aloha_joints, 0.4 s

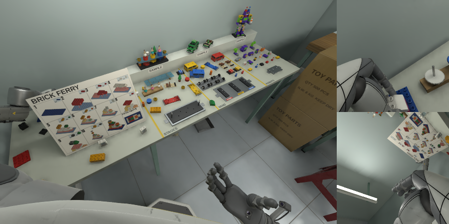R joints -43 20 -23 127 -39 62 -129, 229 -133 334, 13 28 95, 43 85 -31, 104, tips 9 -10 133, 25 112 135, 7 113 135, -11 113 131. L joints 31 83 -83 67 6 3 124, 557 714 48, 12 -19 -97, -85 -52 -1, 15, tips 15 -27 133, 17 -67 134, 7 -48 68, -11 -47 60. Torso joints 809. Base. Camera 125 17 700, 59 11 -80, 19 -98 0
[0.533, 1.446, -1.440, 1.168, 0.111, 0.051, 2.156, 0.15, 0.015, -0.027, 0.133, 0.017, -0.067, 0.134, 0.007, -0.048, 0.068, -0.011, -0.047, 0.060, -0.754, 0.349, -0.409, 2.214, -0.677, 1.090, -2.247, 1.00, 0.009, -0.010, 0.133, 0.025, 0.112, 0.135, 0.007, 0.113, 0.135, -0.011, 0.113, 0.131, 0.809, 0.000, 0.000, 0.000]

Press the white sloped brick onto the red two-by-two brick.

[0.514, 1.406, -1.422, 1.118, 0.118, 0.065, 2.136, 0.00, 0.019, -0.063, 0.119, 0.023, -0.035, 0.119, 0.007, -0.048, 0.069, -0.011, -0.046, 0.061, -0.751, 0.347, -0.413, 2.215, -0.682, 1.084, -2.246, 1.00, 0.009, -0.010, 0.133, 0.025, 0.112, 0.135, 0.007, 0.113, 0.135, -0.011, 0.113, 0.131, 0.809, 0.000, 0.000, 0.000]
